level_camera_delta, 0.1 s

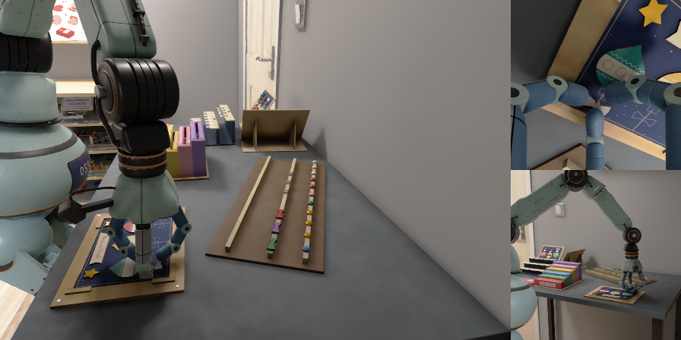R -151 318 374, -5 100 -4, -20 3 98, 18, tips 0 -16 132, 15 8 132, -16 8 133. Base. Camera 336, 1 40 92, 100 -2 0

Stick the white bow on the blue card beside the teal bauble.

R500506500498500502499t500500500i500500500m501501500 B500500500
